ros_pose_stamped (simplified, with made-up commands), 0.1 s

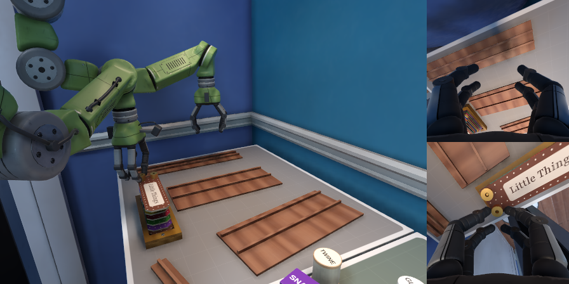R 236 92 96, 0 0 -100, -44 -90 0, 22, tips 18 -19 147, 18 19 147, -18 12 145, -18 -13 145. L 515 288 139, 0 0 -100, 94 -35 0, 67, tips 18 42 147, 18 -42 146, -18 -42 147, -18 42 147. Base. Camera 241 -589 386, 30 90 -31, 94 -33 -5
right_pose: {position: {x: 0.2360, y: 0.0918, z: 0.0958}, orientation: {x: -0.974, y: 0.226, z: -0.001, w: 0.002}}
right_gripper: {position: 0.0221}
right_thumb: {thumb_x: 0.0180, thumb_y: -0.0188, thumb_z: 0.1469}
right_index: {index_x: 0.0184, index_y: 0.0193, index_z: 0.1467}
right_middle: {middle_x: -0.0184, middle_y: 0.0123, middle_z: 0.1447}
right_ring: {ring_x: -0.0184, ring_y: -0.0131, ring_z: 0.1450}
left_pose: {position: {x: 0.5154, y: 0.2876, z: 0.1395}, orientation: {x: 0.820, y: 0.572, z: 0.001, w: 0.001}}
left_gripper: {position: 0.0674}
left_thumb: {thumb_x: 0.0184, thumb_y: 0.0417, thumb_z: 0.1467}
left_index: {index_x: 0.0184, index_y: -0.0417, index_z: 0.1464}
left_middle: {middle_x: -0.0184, middle_y: -0.0416, middle_z: 0.1468}
left_ring: {ring_x: -0.0184, ring_y: 0.0417, ring_z: 0.1466}
base: {forward: 0.0000, left: 0.0000, turn_left: 0.000}

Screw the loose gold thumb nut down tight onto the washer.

right_pose: {position: {x: 0.2344, y: 0.0837, z: 0.0954}, orientation: {x: -1.000, y: -0.021, z: 0.000, w: 0.002}}
right_gripper: {position: 0.0224}
right_thumb: {thumb_x: 0.0180, thumb_y: -0.0184, thumb_z: 0.1469}
right_index: {index_x: 0.0184, index_y: 0.0192, index_z: 0.1467}
right_middle: {middle_x: -0.0184, middle_y: 0.0156, middle_z: 0.1456}
right_ring: {ring_x: -0.0184, ring_y: -0.0163, ring_z: 0.1455}
left_pose: {position: {x: 0.5153, y: 0.2876, z: 0.1395}, orientation: {x: 0.820, y: 0.572, z: 0.001, w: 0.001}}
left_gripper: {position: 0.0676}
left_thumb: {thumb_x: 0.0186, thumb_y: 0.0414, thumb_z: 0.1466}
left_index: {index_x: 0.0184, index_y: -0.0416, index_z: 0.1464}
left_middle: {middle_x: -0.0184, middle_y: -0.0418, middle_z: 0.1470}
left_ring: {ring_x: -0.0184, ring_y: 0.0419, ring_z: 0.1460}
base: {forward: 0.0000, left: 0.0001, turn_left: 0.000}
